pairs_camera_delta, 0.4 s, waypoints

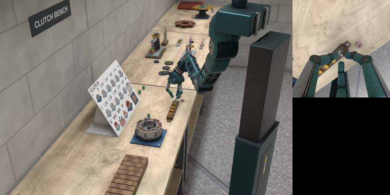R 179 -12 2108, 2 88 47, 100 -1 -1, 21, tips 0 -19 152, 17 10 152, -17 10 152. Base. Camera 1905, -2 -88 -47

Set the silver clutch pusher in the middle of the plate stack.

position x=+1 y=+18 z=+8 rotation rx=-0.1 ry=+0.0 rz=+0.0 grip=-15 thumb thumb_x=+0 thumb_y=+9 thumb_z=+0 index index_x=-7 index_y=-4 index_z=+0 middle middle_x=+7 middle_y=-4 middle_z=+0 | base forward=+0 left=+0 turn_left=+0.0
